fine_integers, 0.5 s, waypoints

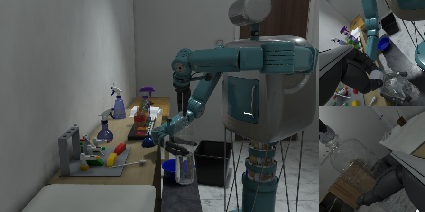R 462 79 842, -56 83 0, 83 56 0, 66, tips 14 5 126, 20 94 127, 4 77 126. L 476 59 980, 0 -1 -100, 37 93 -1, 22, tips 17 -28 124, 24 -65 126, 6 -65 125. Base. Camera 995 956 1225, -41 -89 -21, -90 43 -2
46246,7869,84220,-7584,-14320,-7590,6605,1401,468,12623,2032,9431,12741,374,7715,12613,47637,5883,97980,5905,30818,-182,2214,1721,-2808,12437,2393,-6549,12586,639,-6495,12510,0,0,0

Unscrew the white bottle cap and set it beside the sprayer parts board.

46611,8059,84230,-8990,-13764,-8926,5287,1357,1458,12725,2002,9270,12783,442,7105,12505,47821,5952,98237,-4409,30991,-123,686,1601,-4772,11824,2214,-5319,12180,639,-5495,12110,3,8,1
